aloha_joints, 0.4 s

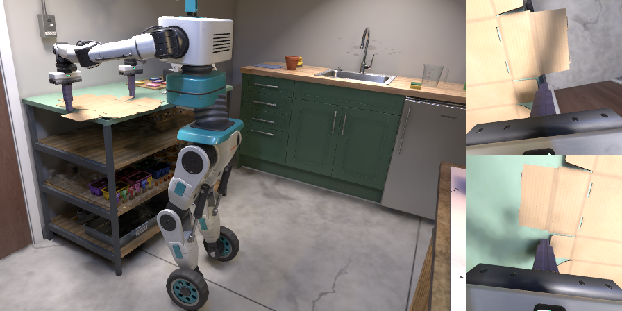R joints 97 32 -116 76 -78 70 -130, 550 -225 867, 0 0 -100, 18 98 0, 0. L joints 77 11 -76 42 -107 89 -160, 621 148 867, 0 0 -100, 18 98 0, 0. Torso joints 376. Base. Camera -658 1364 1307, 33 -87 -37, -93 -37 5
[1.351, 0.190, -1.320, 0.739, -1.870, 1.551, -2.798, 0.00, 1.693, 0.566, -2.030, 1.324, -1.364, 1.218, -2.263, 0.00, 0.376, 0.000, 0.000, 0.000]

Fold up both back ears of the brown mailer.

[1.349, 0.191, -1.321, 0.743, -1.871, 1.548, -2.795, 0.00, 1.713, 0.552, -2.017, 1.323, -1.354, 1.243, -2.253, 0.00, 0.376, 0.000, 0.000, 0.000]
